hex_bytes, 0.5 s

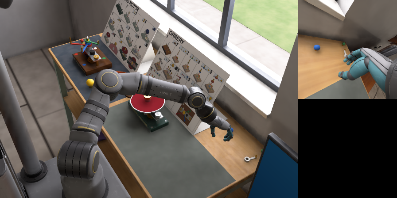R 272 958 862, 4 100 6, 93 -1 -37, 32, tips 13 17 105, 20 61 106, 6 62 105. Base. Camera 1043, 0 66 75, 100 0 0

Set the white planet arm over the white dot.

7F5C6191C7A9825B3E9AC800800800800800800800800800800800800
